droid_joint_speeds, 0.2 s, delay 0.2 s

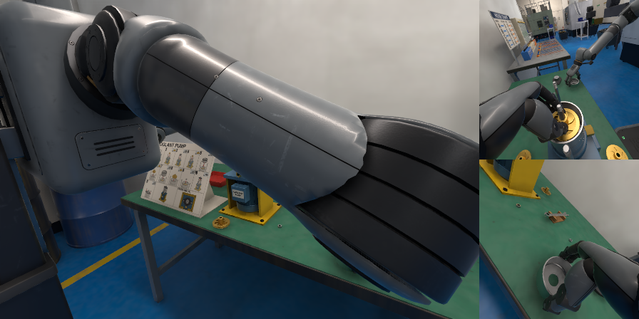R joints -8 68 -28 104 54 -27 4, 469 -393 26, 0 -1 -100, 93 37 0, 78, tips 17 2 123, 28 96 125, 6 96 125, -14 43 56. L joints 52 19 -22 75 80 -97 -25, 579 13 273, -40 -8 -91, -21 98 0, 5, tips 16 -30 124, 25 -59 125, 6 -44 63, -13 -42 56. Torso joints 682. Base. Camera -95 -498 456, 74 61 -27, 62 -78 -8

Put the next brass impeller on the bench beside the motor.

[0.01, -0.01, -0.01, -0.01, 0.01, 0.00, -0.01, 0.17, 0.000, -0.043, -0.002, 0.000, 0.019, -0.003, 0.000, 0.025, 0.000, 0.000, 0.000, 0.000, 0.21, 0.04, 0.12, 0.09, 0.12, -0.19, 0.25, 1.00, 0.000, 0.000, 0.000, 0.000, 0.000, 0.000, 0.000, 0.000, 0.000, 0.000, 0.000, 0.000, 0.000, 0.000, 0.000, 0.00]
